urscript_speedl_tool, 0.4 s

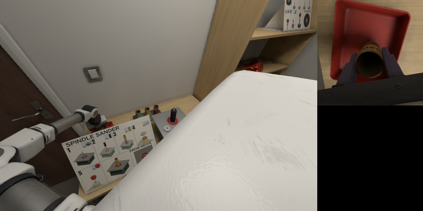R -410 627 459, -14 97 19, 81 0 59, 43. Base. Camera 704, 0 66 75, 100 0 0

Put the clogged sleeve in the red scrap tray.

speedl(in_tool([0.000, 0.000, 0.000, 0.00, 0.00, 0.00]), a=5)
rq_move(110)
set_base([0.000, 0.000, 0.000])
